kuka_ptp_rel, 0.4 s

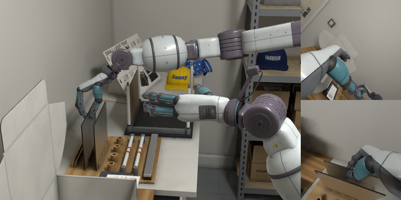R joints 74 46 -61 57 82 -44 17, 919 -421 970, 6 39 -92, 99 -13 1, 0, tips 22 48 152, 33 67 155, 9 67 154. L joints 26 21 -3 133 40 -58 87, 633 106 1259, 38 -92 -9, -92 -39 6, 119, tips 21 14 152, 30 -130 154, 6 -130 154. Torso joints 546. Base. Camera 723 1174 1685, -3 -92 -38, -100 3 -1

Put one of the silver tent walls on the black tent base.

R: PTP_REL {A1 4.27, A2 2.01, A3 0.89, A4 4.09, A5 -1.72, A6 -5.81, A7 3.96}
R: GRIP(0.5)
L: PTP_REL {A1 -0.04, A2 0.03, A3 0.03, A4 -0.05, A5 0.07, A6 0.05, A7 -0.03}
